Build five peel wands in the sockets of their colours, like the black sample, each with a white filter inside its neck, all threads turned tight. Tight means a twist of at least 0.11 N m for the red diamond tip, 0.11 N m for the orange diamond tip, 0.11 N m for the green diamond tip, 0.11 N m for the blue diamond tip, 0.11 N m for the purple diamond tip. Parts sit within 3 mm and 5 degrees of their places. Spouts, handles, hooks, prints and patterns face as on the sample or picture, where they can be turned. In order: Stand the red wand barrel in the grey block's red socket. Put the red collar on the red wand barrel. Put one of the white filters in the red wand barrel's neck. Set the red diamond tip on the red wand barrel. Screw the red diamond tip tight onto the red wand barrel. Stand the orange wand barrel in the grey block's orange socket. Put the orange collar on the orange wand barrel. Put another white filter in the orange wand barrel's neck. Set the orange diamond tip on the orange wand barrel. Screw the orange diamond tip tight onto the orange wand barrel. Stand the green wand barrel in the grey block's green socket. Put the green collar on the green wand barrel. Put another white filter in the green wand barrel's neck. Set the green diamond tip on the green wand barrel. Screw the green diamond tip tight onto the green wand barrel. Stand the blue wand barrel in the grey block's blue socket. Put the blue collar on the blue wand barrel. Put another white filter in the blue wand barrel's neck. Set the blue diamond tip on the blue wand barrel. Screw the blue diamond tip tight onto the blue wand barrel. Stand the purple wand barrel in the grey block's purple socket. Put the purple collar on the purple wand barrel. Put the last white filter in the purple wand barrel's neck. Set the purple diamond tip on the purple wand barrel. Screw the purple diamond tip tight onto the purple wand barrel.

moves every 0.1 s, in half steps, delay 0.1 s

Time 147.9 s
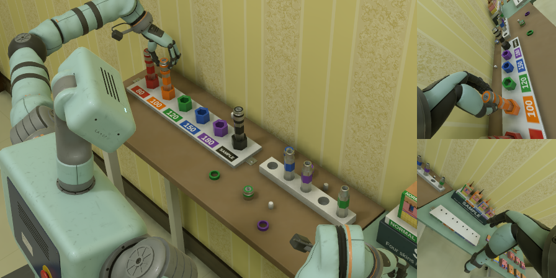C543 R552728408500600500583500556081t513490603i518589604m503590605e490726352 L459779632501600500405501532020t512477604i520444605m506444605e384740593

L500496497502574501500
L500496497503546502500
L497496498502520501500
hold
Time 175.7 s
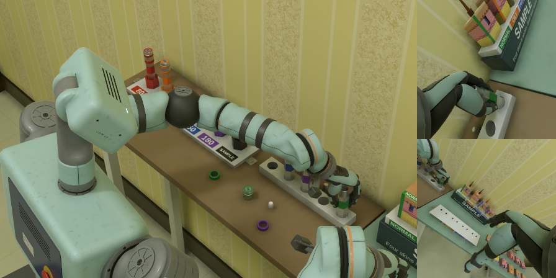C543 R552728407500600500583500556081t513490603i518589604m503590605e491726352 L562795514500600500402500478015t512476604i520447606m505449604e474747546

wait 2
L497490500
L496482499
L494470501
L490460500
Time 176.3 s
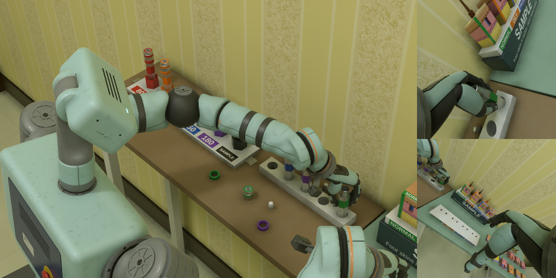C543 R552728407500600500583500556081t513490603i518589604m503590605e491726352 L562794514500600500402500478015t513476604i520447606m505449605e474746546

L473458499
L451460498e481476541
L429466514e470476563
L411472531
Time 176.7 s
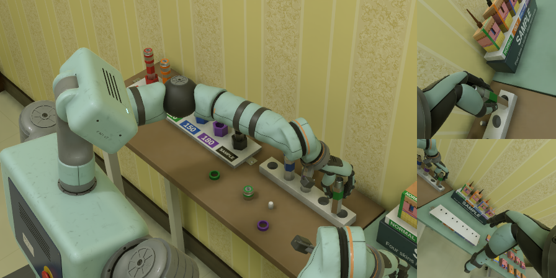C543 R552728407500600500583500556081t513490603i518589604m503590605e491726352 L559787514500600500402500478015t513476604i520447606m505449605e472742552

L405480546
L406484554
L408488561
L413488565
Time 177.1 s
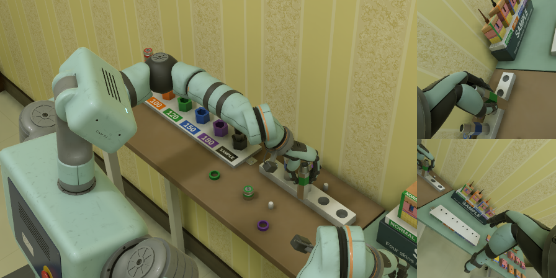C543 R552728407500600500583500556081t513490603i518589604m503590605e491726352 L538782523501600500402501478015t513476604i520447606m505449605e460739570

L415492569
L417494570
L419494574
L422494576
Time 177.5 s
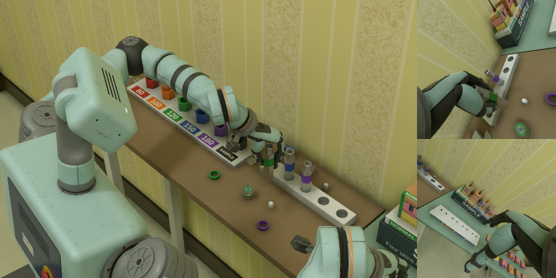C543 R552728407500600500583500556081t513490603i518589604m503590605e491726352 L520780537501600500402501479015t513476604i520447606m505449605e443737585

L424494578
L425496579
L427496580
L427496583
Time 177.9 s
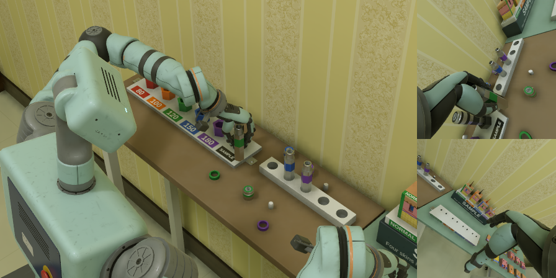C543 R552728407500600500583500556081t513490603i518589604m503590605e491726352 L504780554501600500402501479015t513476604i520447606m505449605e420735594

L430496582500502500500
L434498583
L436498587
L439498587
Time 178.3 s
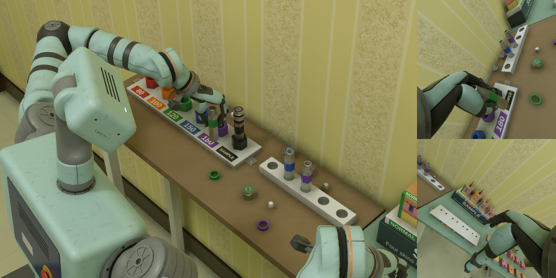C543 R552728407500600500583500556081t513490603i518589604m503590605e491726352 L489779572501600500402501480015t513476604i520447606m505449605e397731595

L441500588
L445500589
L450500592
L456502595
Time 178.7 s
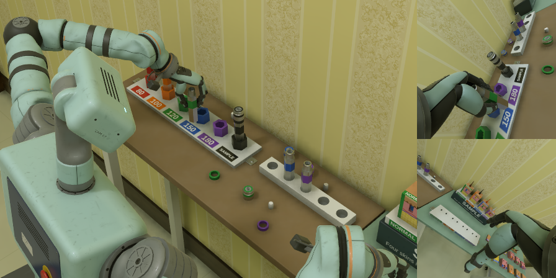C543 R552728407500600500583500556081t513490603i518589604m503590605e491726352 L477780592501600500402501480015t513476604i520447606m505449605e380725591

L467504590
L478506581502500501500
L491506561
L501506541
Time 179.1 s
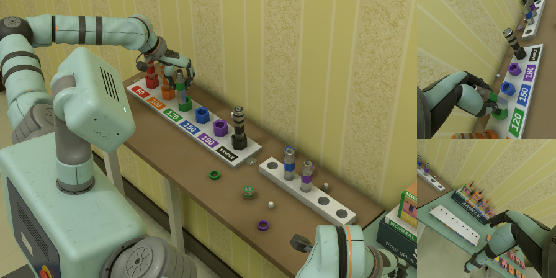C543 R552728408500600500583500556081t513490603i518589604m503590605e491726352 L470781612501600500402501479015t513476604i520447606m505449605e377724590

L505506524
L503506512
hold
hold
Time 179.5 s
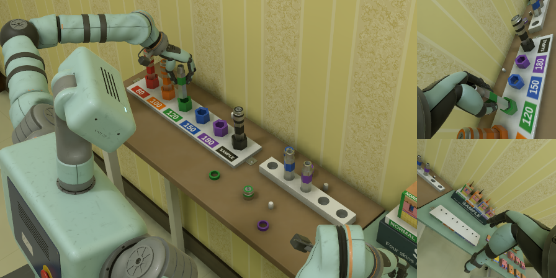C543 R552728408500600500583500556081t513490603i518589604m503590605e491726352 L470783618500600500402500480015t513476604i520447606m505449605e379727591

hold
hold
hold
L501496496
hold
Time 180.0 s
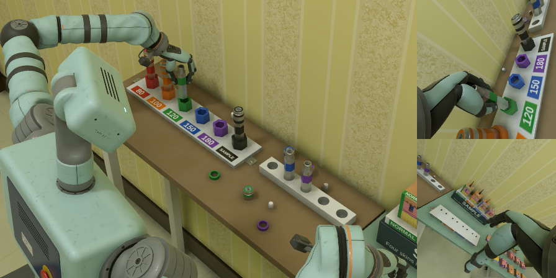C543 R552728408500600500583500556081t513490603i518589604m503590605e491726352 L470784619500600500402500479015t513476604i520447606m505449605e379727591

hold
hold
L499502502500492500500
L500506503498484499500
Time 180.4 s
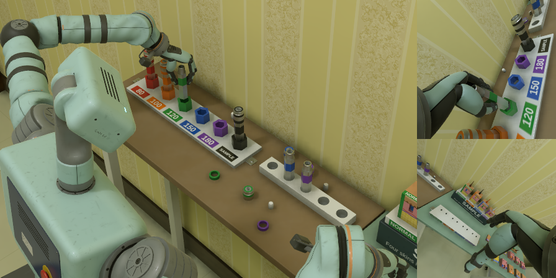C543 R552728408500600500583500556081t513490603i518589604m503590605e491726352 L471784618500600500402500479015t513476604i520447606m505449605e379727591

L500506503500482497500
L499506502500484497500
L497510500500490497500
L497514500500496500500
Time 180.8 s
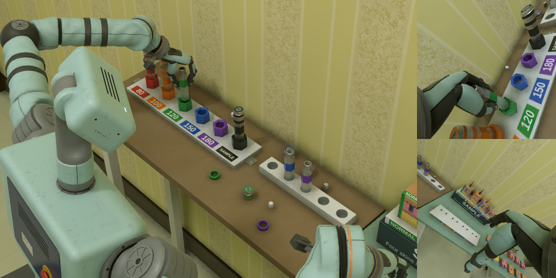C543 R552728408500600500583500556081t513490603i518589604m503590605e491726352 L471786619502600500406501467015t513476604i520447606m505449605e379727591

L498518499
L498522499t503493498i499508497
L498522499e506502502
L498518499
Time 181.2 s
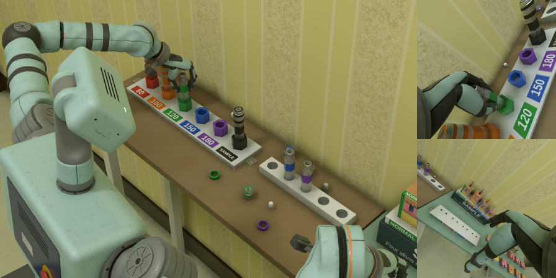C543 R552728408500600500583500556081t513490603i518589604m503590605e491726352 L471791619501600499406501466016t513477604i520447605m505449605e380729592

L498510499
L498506499
hold
hold
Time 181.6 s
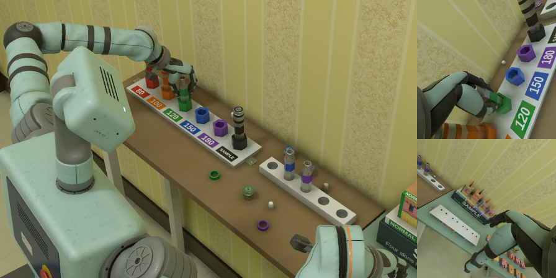C543 R552728408500600500583500556081t513490603i518589604m503590605e490726351 L471794619501600499406501466015t513477604i521448605m505450605e381729592

L498498499500498500500t501493499i499505499m500500499
L498498499500496500500t500498500i500502500m500500499
Lt500501500i500499500m500499500
Lt500502500i500499500m500499501
Lt501502500i500498500m500498501
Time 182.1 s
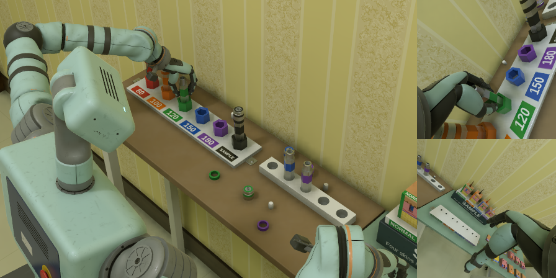C543 R552728408500600500583500556081t513490603i518589604m503590605e491726351 L471794619501600499407501464018t513478604i521447606m505449604e381729592

L498496499t501502500i500498500m500497500
L498490499501502498500t500505500i500493500m500492500
L500484497t500511500i500488500m500486500
L500482490500502500500t499515501i499484500m500483501
L503484480t500510500m500487500
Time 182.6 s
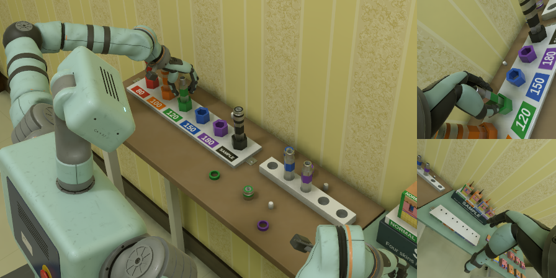C543 R552728408500600500583500556081t513490603i518589604m503590605e490726351 L471793619502600500406502465026t513482604i521442606m505444605e380729592

L511490456
L518494433
L524498415
L527502405
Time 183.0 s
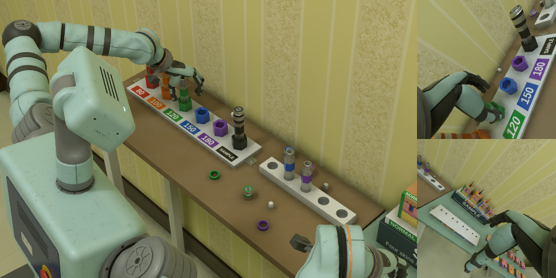C543 R552728408500600500583500556081t513490603i518589604m503590605e490726351 L474791610501600500406501466052t513493604i520428606m505429605e381728592

L527504402
L527506402499500502500
L528506403
L528506403
